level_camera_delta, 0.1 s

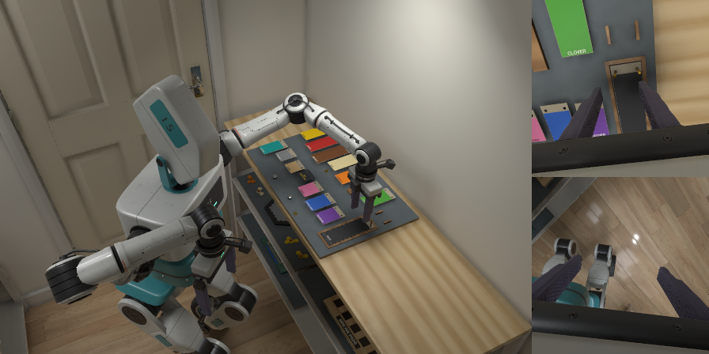R -156 1059 731, 0 100 0, -39 0 -92, 128. L 280 1238 1156, 0 100 0, 42 0 -91, 61. Base. Camera 1308, -2 68 74, 100 3 0

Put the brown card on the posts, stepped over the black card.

R500500501500500500500 L498494553500500500500 B500500500
